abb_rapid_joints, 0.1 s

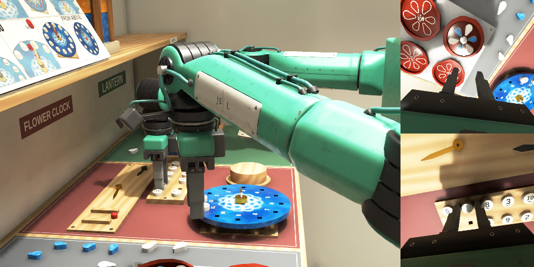R joints 92 14 -93 76 -88 87 -118, 657 -11 28, 0 0 -100, 0 -100 0, 30. L joints 100 66 -86 113 99 -101 -116, 508 352 137, 0 0 -100, 28 -96 0, 36. Torso joints 484. Base. Camera 381 1021 435, 17 -95 -26, -99 -16 -3
T_ROB_R: MoveAbsJ [91.7,14.2,-93.5,76.4,-87.8,87.3,-118.0], vmax, fine, tool0;
T_ROB_R: g_MoveTo 30.0;
T_ROB_L: MoveAbsJ [100.2,66.1,-86.1,113.3,99.0,-100.5,-115.8], vmax, fine, tool0;
T_ROB_L: g_MoveTo 36.1;
Set_torso [483.8];
Set_base [0.0,0.0,0.0];

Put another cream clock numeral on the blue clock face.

T_ROB_R: MoveAbsJ [91.5,14.3,-93.6,76.6,-88.0,87.1,-117.9], vmax, fine, tool0;
Set_base [0.1,0.0,0.0];
